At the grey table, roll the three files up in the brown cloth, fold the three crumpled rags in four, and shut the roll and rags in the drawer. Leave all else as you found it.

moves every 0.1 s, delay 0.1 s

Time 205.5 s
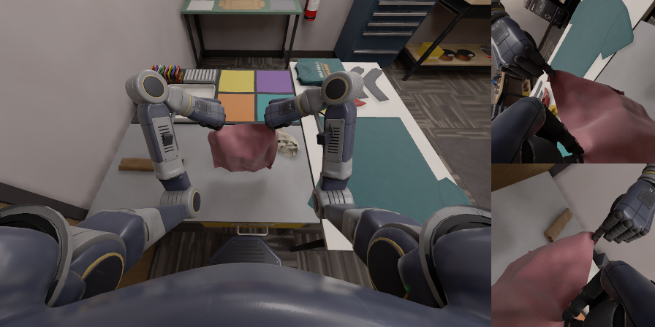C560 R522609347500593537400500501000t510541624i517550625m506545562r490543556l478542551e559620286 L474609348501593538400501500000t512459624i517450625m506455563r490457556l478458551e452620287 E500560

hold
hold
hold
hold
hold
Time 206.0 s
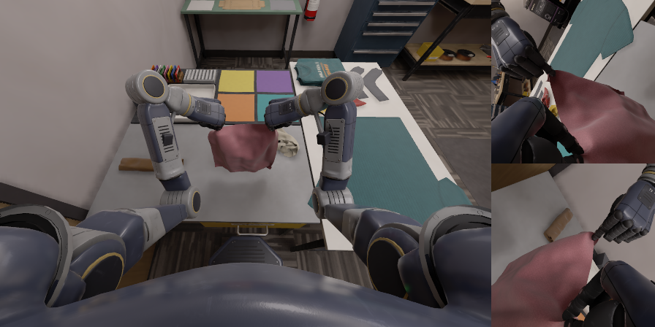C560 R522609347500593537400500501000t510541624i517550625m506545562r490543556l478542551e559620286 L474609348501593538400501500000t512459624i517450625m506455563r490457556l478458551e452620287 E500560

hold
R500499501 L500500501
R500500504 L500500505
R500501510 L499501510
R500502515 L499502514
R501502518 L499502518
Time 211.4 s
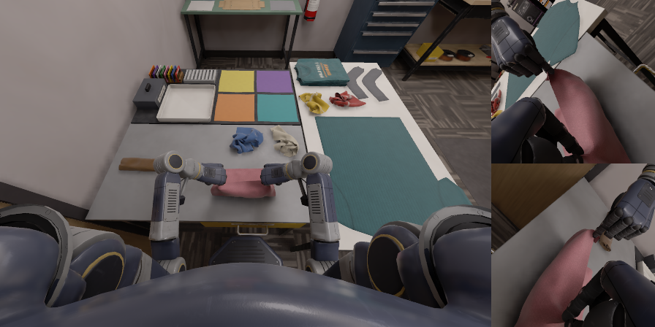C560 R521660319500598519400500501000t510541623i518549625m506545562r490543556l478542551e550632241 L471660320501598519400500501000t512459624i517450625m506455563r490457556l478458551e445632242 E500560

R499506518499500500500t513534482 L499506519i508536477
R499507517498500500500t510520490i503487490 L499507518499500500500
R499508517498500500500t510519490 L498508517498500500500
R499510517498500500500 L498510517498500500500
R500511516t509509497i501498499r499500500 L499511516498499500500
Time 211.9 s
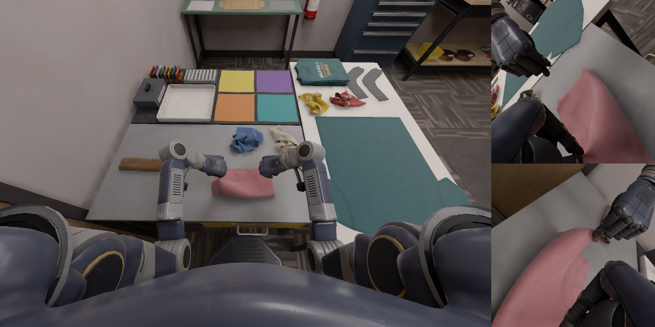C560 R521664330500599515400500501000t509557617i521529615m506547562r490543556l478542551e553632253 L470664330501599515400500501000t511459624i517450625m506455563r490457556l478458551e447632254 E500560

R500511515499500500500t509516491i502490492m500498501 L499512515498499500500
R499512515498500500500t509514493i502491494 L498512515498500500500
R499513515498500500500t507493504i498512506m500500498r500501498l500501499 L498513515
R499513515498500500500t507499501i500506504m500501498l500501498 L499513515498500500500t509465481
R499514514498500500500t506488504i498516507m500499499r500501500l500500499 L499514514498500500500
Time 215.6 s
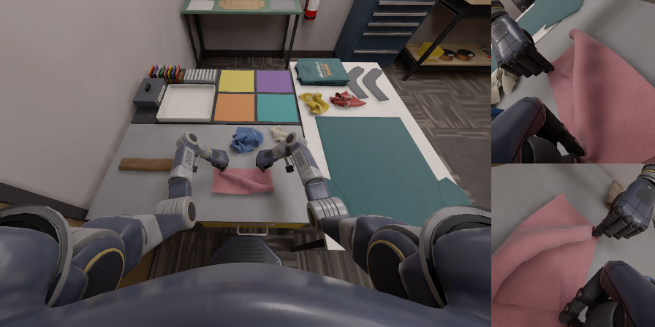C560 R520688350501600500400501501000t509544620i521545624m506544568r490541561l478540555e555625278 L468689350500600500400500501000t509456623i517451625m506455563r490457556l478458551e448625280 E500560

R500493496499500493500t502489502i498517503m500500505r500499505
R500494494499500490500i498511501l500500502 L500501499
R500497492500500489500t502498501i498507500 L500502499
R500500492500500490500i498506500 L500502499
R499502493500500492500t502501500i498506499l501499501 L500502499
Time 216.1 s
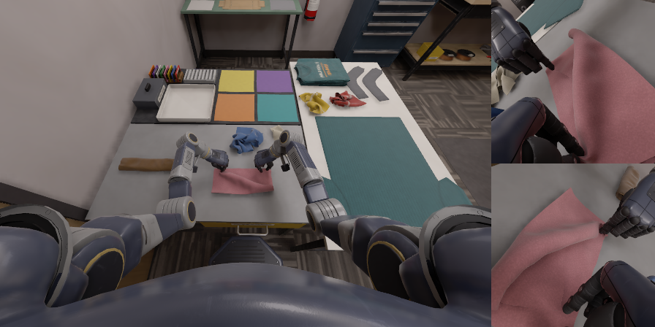C560 R521686347516599500401516501007t512530623i519559628m506544574r490540566l478540558e555626277 L468689350500600500400500501000t509456623i517451625m506455563r490457556l478458551e448625280 E500560

R500501495500500495500t501501500 Lt512470484
Rt501501501i498500498 Lt510479489i503514489
R500499499t501501501i499499499
Rl500500501 Li503512491
Rt501501500i499499499
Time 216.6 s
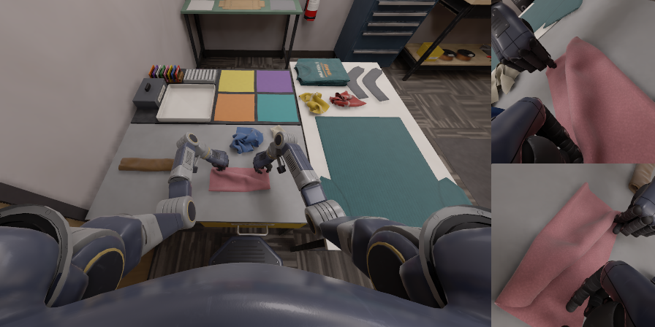C560 R521686346524597499403524501007t514531624i516563626m506544574r490540566l479539559e554626276 L468690350500600500400500501000t508443617i521471615m506454563r490457556l478458551e448625280 E500560

Li503513490
hold
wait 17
L500496499
L500493500
L501489501
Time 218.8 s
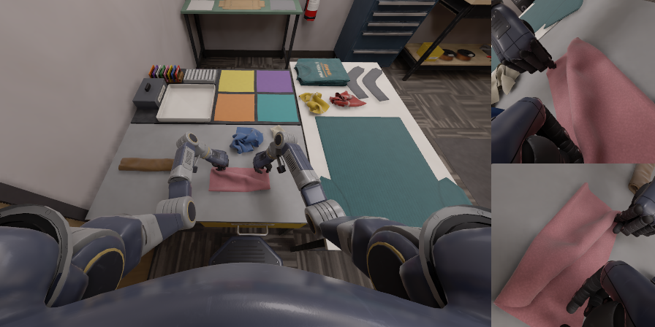C560 R521686346524597499403524501006t514532624i515561625m506544574r490540566l478539560e554626276 L468689350500600500400500501000t509442617i521472615m506453563r490457556l478458551e448625280 E500560

L501486501
L501485501t509482490
L501486501
L501488501
L500492500
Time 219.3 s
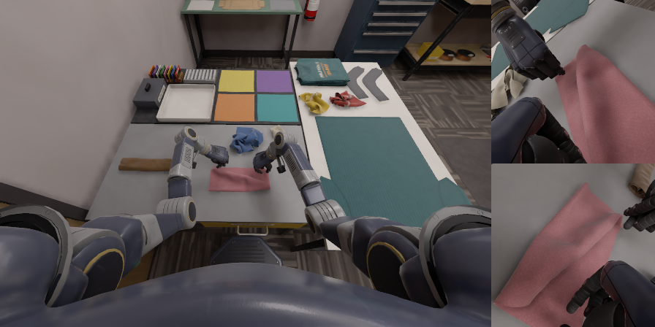C560 R521686346524597499403524501006t514532624i515561625m506544574r490540566l478539560e554626276 L469682351500600501400500501000t510441617i521473614m506453563r490457556l478458551e448625280 E500560

L500495499
L500498499t505515507i496477511m500503503r500501503l501501502
Lt504517507i496476512m500503506r500502505l501502504
Lt504516506i497478511m500503507r500502506l501502506
Lt504496498i501498501m500501503r500500502l500500502
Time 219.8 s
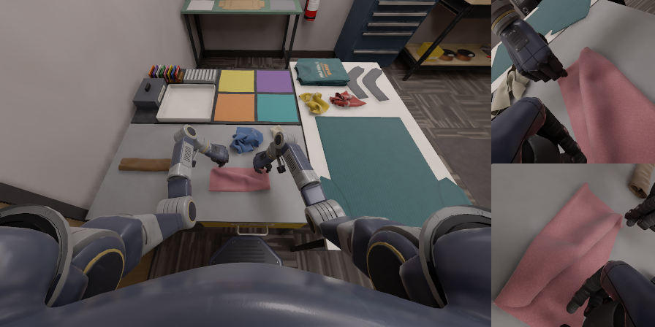C560 R521686346524597500403524501006t514532624i515561625m506544574r490540566l478539560e554626276 L469680351500600500400500501000t509449620i519462621m506456567r490459560l479460554e449625280 E500560

Lt503500500i501491504m500501505l501500500
Lt504521506i500473508m499500520r500500501l500500499
Lt499541506i504450506m499475547l500501501
Lt501551503i506443500m500451548r500500502l500500502
Lt504540498i505463496m501442529r500500502l500500503
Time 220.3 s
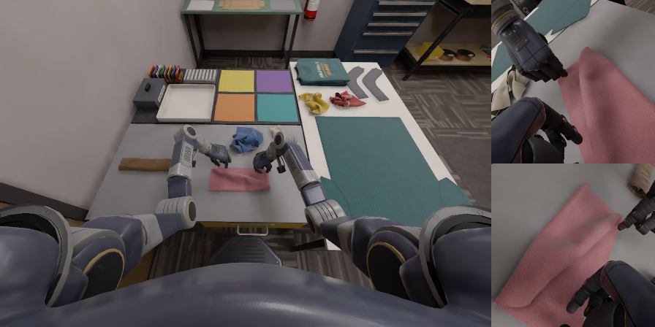C560 R521686346524597500403524501006t514532624i515561625m506544574r490540566l478539560e554626276 L469681351500600500400500501030t509478626i522421629m505445608r490459562l478460556e449625280 E500560

Lt505525496i502482495r500500502
Lt503513497m501482500r500500502
Ll501500501
Lt501503500i500497499r500501501
Lr500501501l500501501
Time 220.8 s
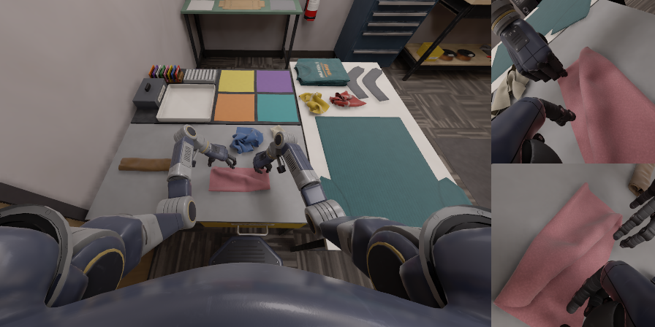C560 R521686346524597500403524501006t514532624i515561625m506544574r490540566l478539560e554626276 L469681351500600500400500501096t514512623i525397625m506394625r490459565l479460559e449625280 E500560

Lt501499500i499497499
hold
R499500499 L501502500
R498500498 L503504501l501500500
R497500498 L504507502
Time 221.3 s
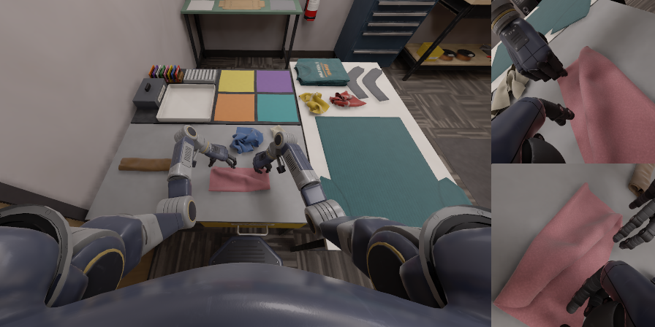C560 R520687346524597499403524501006t514532624i515561625m506544574r490540566l478539560e554626276 L469681352500600500400500501096t515512623i524395624m506394625r490460566l478461560e449624280 E500560

R495500498 L505509502
R495500498 L506509502500500500500
R495500499 L506509502
R496501499 L504509502500499499500
R497502499 L503508501
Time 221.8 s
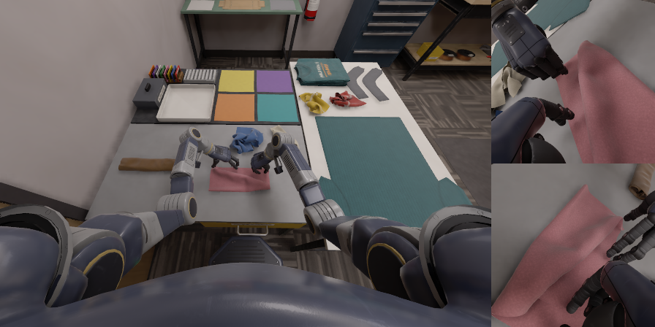C560 R518687345524597500403524501006t514532624i515561625m506544574r490540566l478539560e554626276 L472687353500600500400500501096t515512623i524394624m506394625r490460566l479461560e449623283 E500560

R499503498 L501506500500500500500
R500504498 L501505500
R500504499 L500504499
R500502499 L500503499
hold
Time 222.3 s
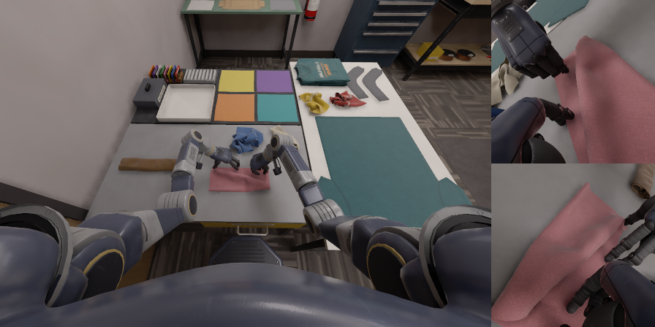C560 R517689345524597499403524501006t514532624i515561625m506544574r490540566l478539560e553626276 L473690354501600500400501501096t515512623i524394624m506394625r490460566l479461560e449622284 E500560

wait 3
Lt501500500
hold
Ri500501501
hold
Lt500500499
Lt500502499
R502501500 Lt500503498
R503501501 Lt500504499
R505500502i499502500
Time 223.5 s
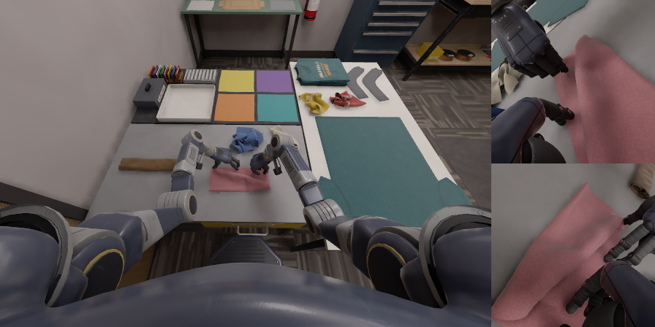C560 R518689345524597500403524501006t514532624i516561626m506544574r490540566l478539560e554626276 L473690354501600500400501501096t515515621i524394624m506393625r490460566l479461560e449622284 E500560

R507500503 Lt500499502
R507501503 Lt500497502
R507501502 Lt500496502m500500501
R507500502
R507501503 Lt500498501
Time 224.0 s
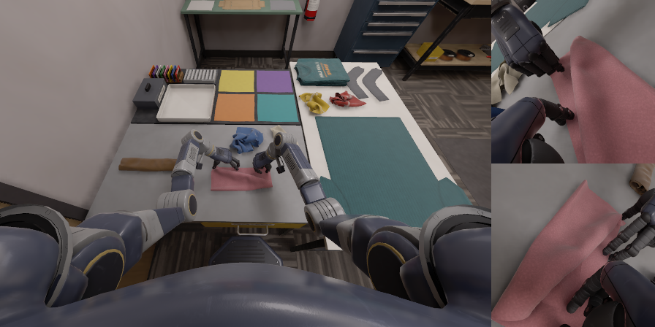C560 R521689347524597500403524501006t514532624i515562626m506544574r490540566l478539560e554625277 L473690354501600500400501501096t515513623i524394624m506393625r490460566l479461560e449622284 E500560

R507501503 Lm500501500
R507501502 Lt500499500
R507501502
R507501503i500500499
R507501503
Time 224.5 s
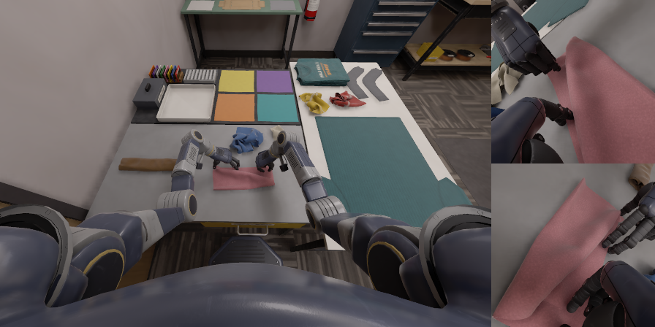C560 R524689349524597500403524501006t514532624i515563626m506544574r490540566l478539560e555625279 L473690354501600500400501501096t515510623i524394624m506394626r490460566l479461560e449622284 E500560

R507500503 Lt499501500m500500499
R507500503 Lt499502500
R506500502t501504499i500498499l500500499
R506500502t501509497i501493498m500500497r500500497l500500498
R506500503t501501500i500501501m500499500r500500499l501500500 Lm500500501
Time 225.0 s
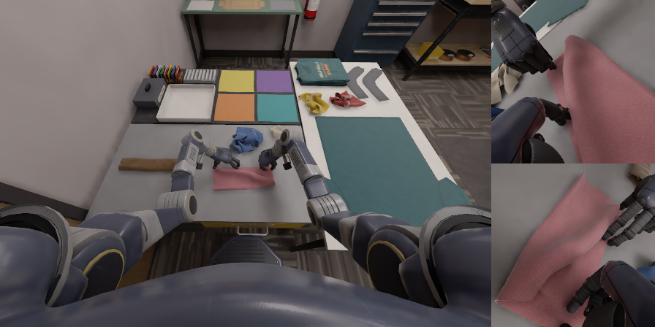C560 R528689351524597499403524501003t515534624i516561624m506544574r490540566l478539559e556624280 L473690354500600500400500501096t515512623i524394624m506394625r490460566l479461560e449622284 E500560

R505499503t500504499i500497499m500499499r500500499l501500499 Lt500501500
R503499501t501509497i501491497m500500497r500500497l500500497
R501499500t500498501i500501501m500500501r500500501l500500501
Rt500499501i500500501m500500501r500500501l500500501
R500499499t499491502i499506502m500500502r500500502l500500502
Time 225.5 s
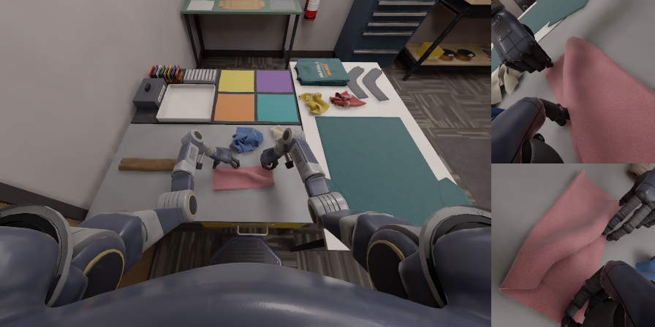C560 R530689352524597499403524501000t516539623i516557624m506543573r490540564l479539558e556623281 L473690354501600500400501501096t515512623i524394624m506394625r490460566l479461560e449622284 E500560

Ri499504501m500500501r500500501
Rt500495501
hold
Rt500495500i499506500 Lt501500500
R500498499500502501500t500492500i499511500 L500500499500500499500
R500496498501505503500i499512500 L500499499500500498500
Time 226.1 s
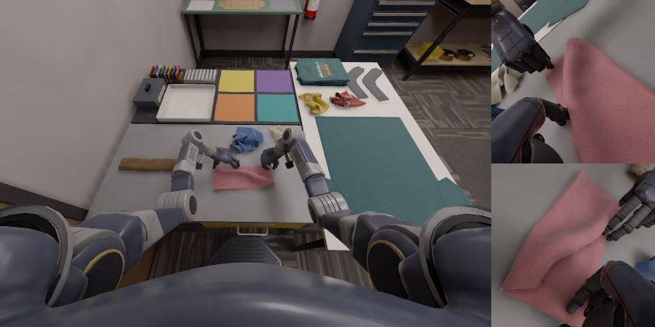C560 R530689352524597500403524501006t515531624i515561625m506543574r490540566l478539559e556623281 L473690354501600500400501501096t515512623i524394624m506394625r490460566l479461560e449622284 E500560

R500494497501508505500 L499498499500500497500
R499493497501511506500i500501500 L499498498500500496500
R499494497501512506500i500497500 L499498498500500496500
R498496497501512506500 L499498499500500496500
R498498496502512506500 L499499499500500496500
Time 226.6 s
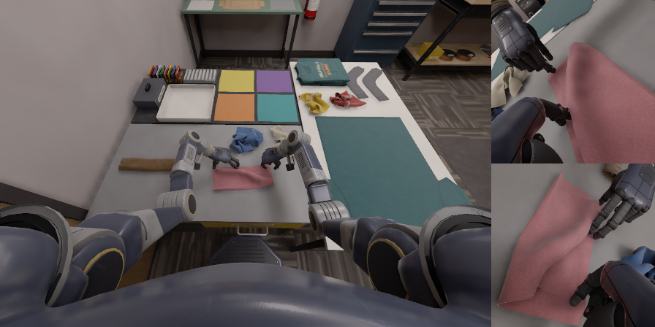C560 R529686351515599498403515518018t515524624i515571625m506543574r490540566l478539559e556626275 L473689354506600500400506501096t515513623i524394624m506394626r490460566l479461560e448622284 E500560

R498500495502512505500 L500499499500500497500t500499500
R497501495502512505500 L500498499500500497500
R497501495502512505500 L499498499500500496500
R497501495502512505500 L499499499500500496500t501498500
R497501495502512505500 L500499499500500497500t501498500
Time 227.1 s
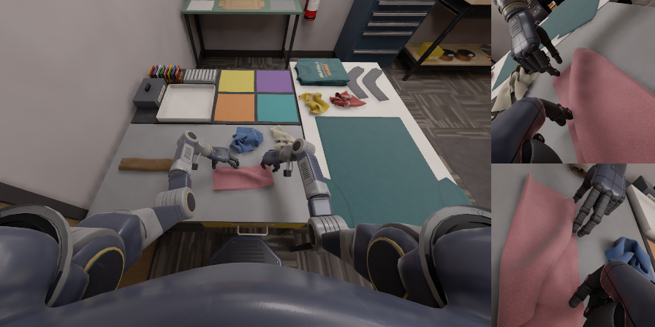C560 R527687349504600499409504540018t515524624i515570625m506543574r490540566l478539559e555630266 L473689354513599500401513501096t515513622i524394624m506394626r490460566l479461560e448622285 E500560

R497501496502511505500 L500499499500500497500t501496501
R498502496502510504500 L500499499500500497500t501495502
R499503497501506502500
R499504498501503501500 Lt500496501
R499504499 Lt500498500
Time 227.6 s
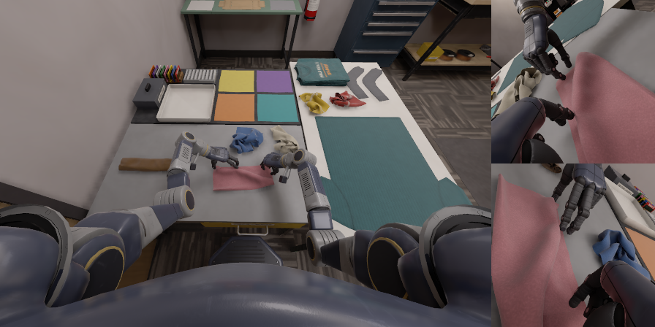C560 R526688347496600502418496557018t515524624i515570625m506543574r490540566l478539559e553632258 L473688354517599499401517501096t516510623i524394624m506394626r490460566l479461560e447621286 E500560

R500504499500500500500
R500504499 L500501499
hold
R500501499
hold
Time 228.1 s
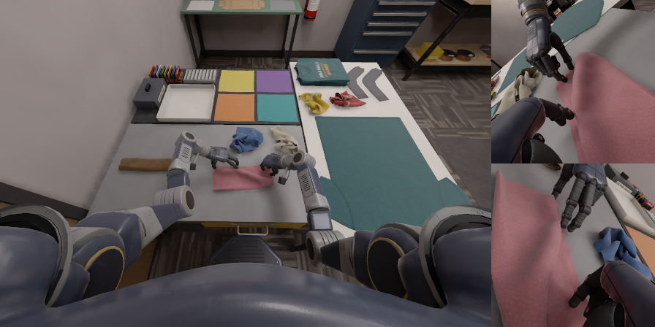C560 R526690347496600503418495558017t515524624i515570625m506543574r490540566l478539559e553632258 L472688354517599499401517501096t516509623i524394624m506394626r490460566l479461560e447621287 E500560

hold
hold
Rt500500501 Lt499499500
hold
hold
R500502499
hold
Lt500499500
hold
hold
Rt499500499
hold
hold
L500501499
hold
Lt501499500
hold
Rt500500501
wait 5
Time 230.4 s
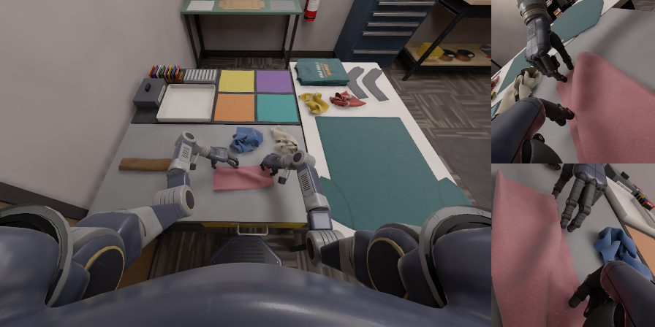C560 R526690348496600503418496557017t515524624i515570625m506543574r490540566l478539559e553632258 L472688354517599499401517501096t516509622i524394624m506394626r490460566l479461560e447621287 E500560

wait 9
Rt499500499
hold
hold
R500501499499500498500
R500501500498500497500t500499500
R500501500498502496500t501504500i501495499m500500499r500500499
R500501500498505496500t501510498i501489498m500500497r500500497l501500497
R500501500498508498500t501513497i502487497m500500497
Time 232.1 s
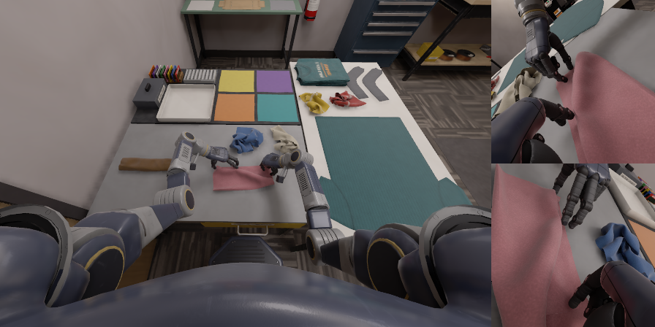C560 R526690348501600500420501560014t515526624i515567624m506543573r490540565l478539559e553631259 L472688354517599499401517501096t516509623i524394624m506394626r490460566l479461560e447621287 E500560

R501501500499509500500t500509498i501492498m500500497r500500497
R502500501500510500500t500502500i500498500m500500497r500500497l501500498
R502499501500511500500t499488503i498514503m500500502r500501503l500500502
R502499501500511500500i498516504m500501504l500499503
R502500500500510500500i498516503
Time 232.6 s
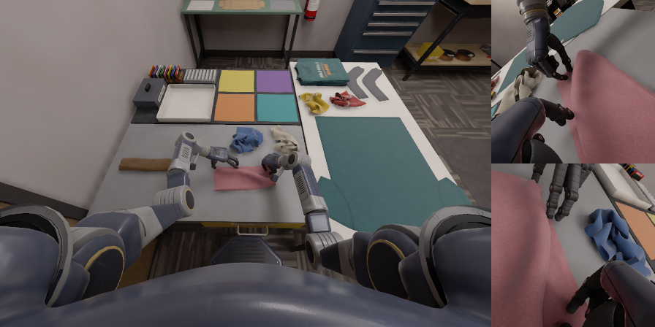C560 R526690348502600498432503574008t515530623i516563624m507543571r490540563l479539557e552632256 L472688354517599499401517501096t516509623i524394624m506394626r490460566l479461560e447621287 E500560

R501501500500510500500i499511502m500500502r500500502l500500502
R501502500500511499500
R502502501500511499500i499505500
R502503501499510500500i499503500
R502503500499510500500i499501499
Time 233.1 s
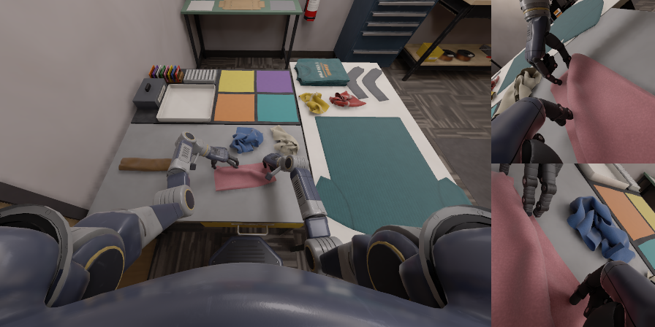C560 R527690349501600498449502586020t515524624i514575626m507543574r490540566l479539560e552632253 L473688354517599499401517501096t516509623i524394624m506394626r490460566l479461560e447621287 E500560

R502502499499511499500i500499500
R503502499499511499500i500498500
R503502499500511500500i500497500
R503502499500511500500i500496500
R503502499499510499500
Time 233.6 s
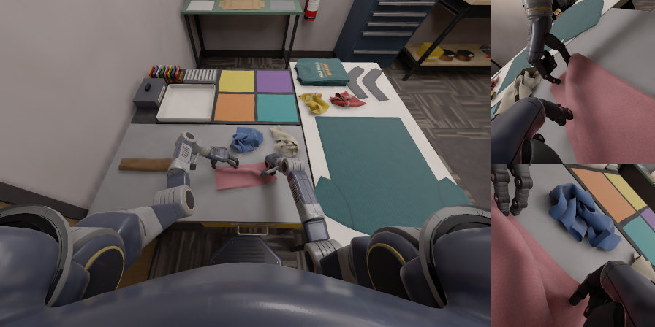C560 R528690350500600498467502594019t515524624i515573626m507543574r490540566l479539560e551632251 L473688354517599499401517501096t516508623i524394624m506394626r490460566l479461560e447621287 E500560

R503502499499510499500i500496499
R503502499499511500500
R503502499499509500500 Lt500501500
R502502499500506500500i500498500
R501501499500504499500
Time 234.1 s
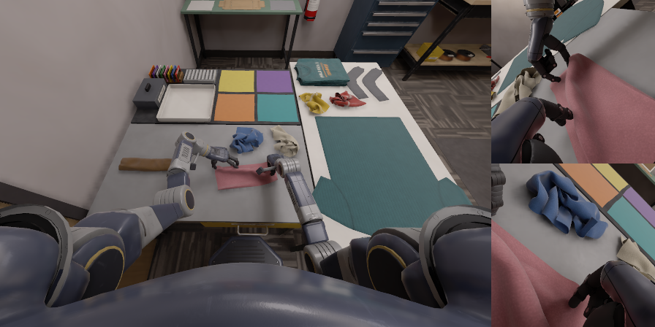C560 R529690350500600497484503599017t515524624i515569625m507543574r490540566l479539560e551632250 L473688354517599499401517501096t516507623i524394624m506394626r490460566l479461560e447621287 E500560

hold
hold
Ri499500500
hold
Ri499501501
hold
hold
hold
Ri499502500
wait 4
Ri499502500
Ri499503500
hold
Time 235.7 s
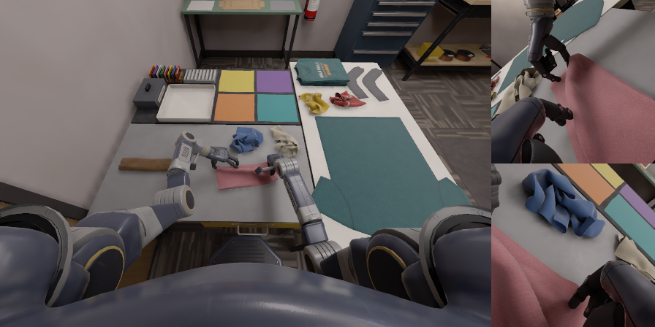C560 R529690350500600498487502599017t515524624i515569625m507543574r490540566l479539560e551632250 L473688354517599499401517501096t516506623i524394624m506394626r490460566l479461560e447621287 E500560

hold
Lt501502500
hold
Ri500502500
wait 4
Ri499503501
hold
hold
R501500499 L500499498500498500500t499491502i500505501m500505499
R501497499500500500500i499502500 L499496498500496501500t499484501i500512501m500512499
R501492499 L498491498500493503500i500511500m500512500
R500488500501500501500i500499500 L498488498500489505500t500491500i500508499m500513501
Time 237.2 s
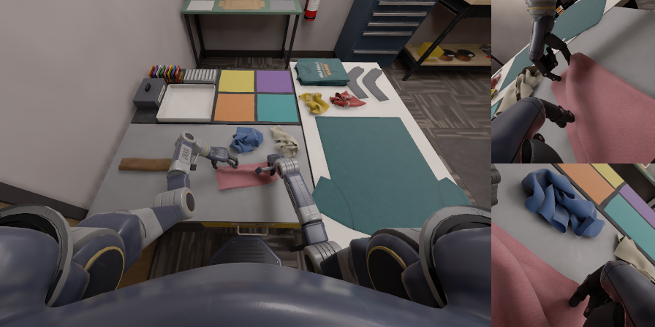C560 R529689350500600498487503599018t515524624i515571626m507543574r490540566l479539560e551632249 L472687354516599500401516498082t515498625i524401627m506400625r490460566l479461560e447622285 E500560

R499488500502501501500i500498500 L497487497499487505500t500492499i500509499m500513500
R499490500502501500500 L497488497499485504500t500492500i500512500m500512500
R499492501501501500500i500499500 L497492498499483502500t500491500i500512500m500512500
R499495501500501500500 L497496498499483501500t500493500i500512500m500512500
R500497502500501500500 L497498497500483501500t500495499i500503500m500503499
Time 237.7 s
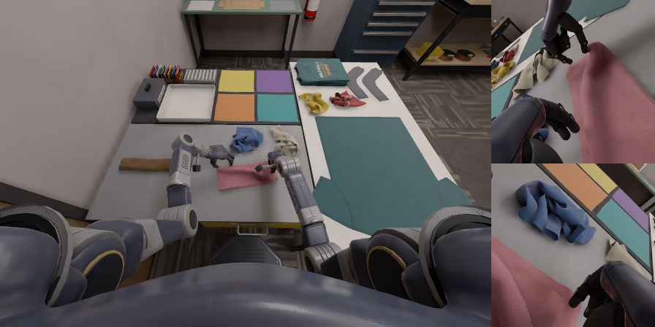C560 R529684350500600500489500599018t515524624i515570626m507543574r490540566l479539560e551632249 L470682353508600501404508472048t515483625i524419625m506420625r490460566l479461560e449627274 E500560

R500497502500502500500 L498499497500483501500t502480495i499510498m500509497r500500497l500500498
R500497501 L498499497499483501500t500500499i500502500m500501500r501500500l500499500
R499497501500502500500 L498498497499483501500t501491498i500508499m500508499r500500499l500499499
R499498501 L498498497499483501500t499509503i501499501m500499502r500500502l500500501
R500498501500502500500 L498499498500484500500t499506502
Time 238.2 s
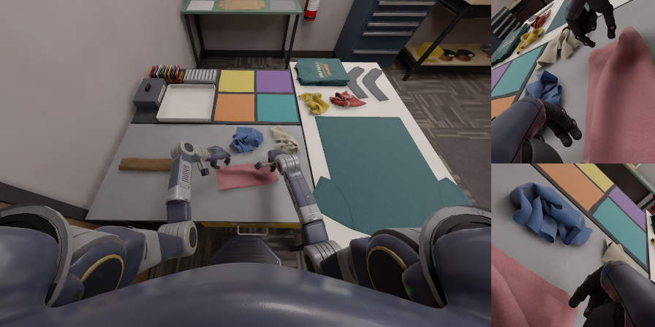C560 R529682352500600500492500600018t515524624i515570626m507543574r490540566l479539560e551632250 L469681352506600502419506442027t516472622i523430625m506430624r490460565l479460559e450631263 E500560

R500497501 L497499498500484501500r500500501
R499497501501501500500 L498499497499483501500
R499498501501502500500 L498499497499483501500
R500498501500502500500 L498499497499483501500
R500497501 L498498497499483501500
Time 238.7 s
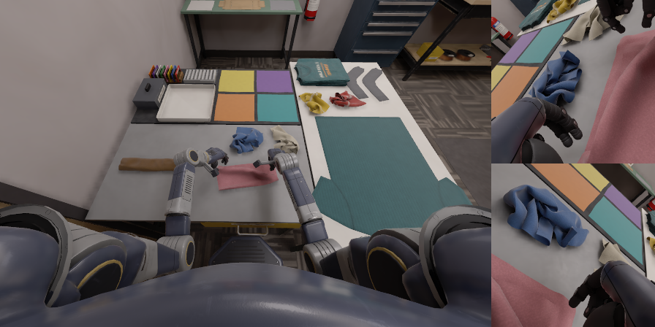C560 R529681353499600500495500600018t515524624i515570626m507543574r490540566l479539560e551632251 L467681351503600502442504419034t515478624i524429625m506429626r490460566l479461560e449632254 E500560

R500497501500502500500 L497498497499483501500
R499497501 L498498498499483501500
R499497502500502500500 L498499497499483501500
R500497502 L498498497500483501500
R500498501500502500500 L498499497500483500500
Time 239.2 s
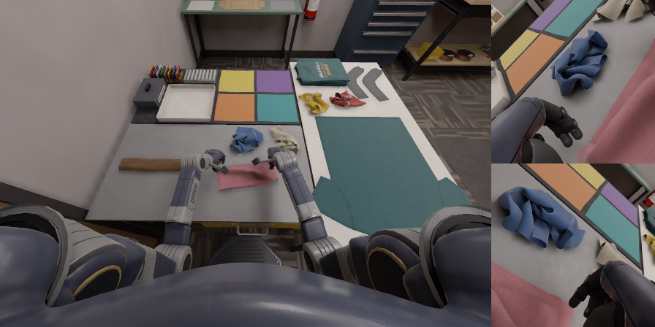C560 R528680354500600500498500600018t515524624i515570626m507543574r490540566l479539560e551632252 L466680350501600501471501404034t515478624i524428625m506429626r490460566l479461560e447632249 E500560

R500498500 L498499498499485500500
R500498500500501500500 L498498499499487501500
R500498500 L499498499500491501500
R500499500 L500499498500494500500
hold
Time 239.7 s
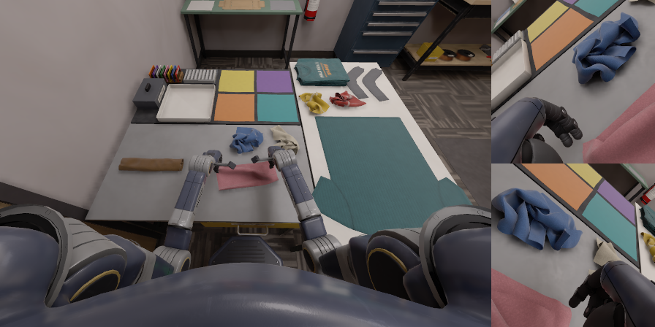C560 R528679355499600500501500600018t515524624i515570626m507543574r490540566l479539560e551632253 L465679350500600500497500400034t515478624i524428625m506429626r490460566l479461560e446633247 E500560

L499500499
hold
hold
hold
Rt500496501i501505501m499500505
Rt500485502i500516502m498505523
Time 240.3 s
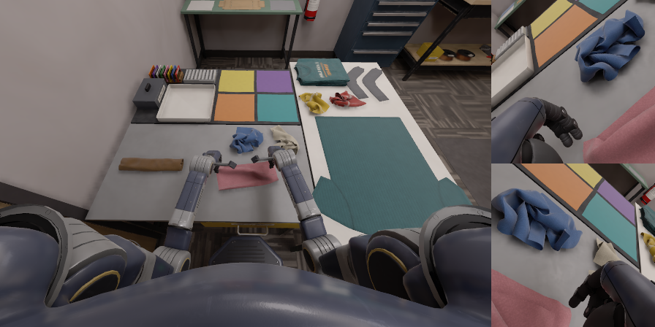C560 R528679355499600500501500600018t515524624i515570626m507543574r490540566l479539560e550632253 L465679349500600500499500400034t515478624i524429625m506429626r490460566l479461560e446633247 E500560

Rt500473501i506527500m497528544
Rt501471498i505525498m501552542
Rt501479496i503516497m501551524
Ri504509498m501535506
Rm501516500
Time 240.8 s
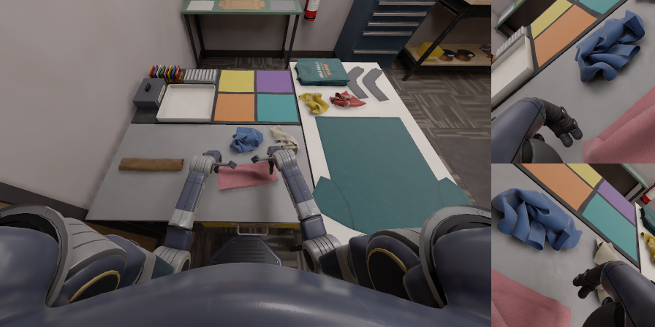C560 R528679355499600500501500600094t515490624i520603625m506596626r490540566l479539560e550632253 L465679349500600500499500400034t515478624i524429625m506429626r490460566l479461560e446633247 E500560

hold
hold
hold
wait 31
R500499500500497500500t500506502i500495501m500497500 L501500500
R500499501500494499500t500517502i500486501m500489500 L502502500
